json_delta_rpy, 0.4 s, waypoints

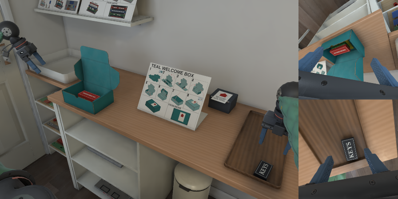R 720 -669 116, 0 0 -100, -19 -98 0, 71. L 617 436 227, 30 -36 -88, 74 67 -2, 110. Base. Camera -24 -576 661, 75 43 -51, 50 -87 1

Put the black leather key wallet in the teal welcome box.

{"right": {"position": {"x": -30.0, "y": 7.1, "z": -75.9}, "rotation": {"roll": -0.1, "pitch": 0.2, "yaw": 0.4}}, "left": {"position": {"x": -0.5, "y": -0.6, "z": 0.5}}}
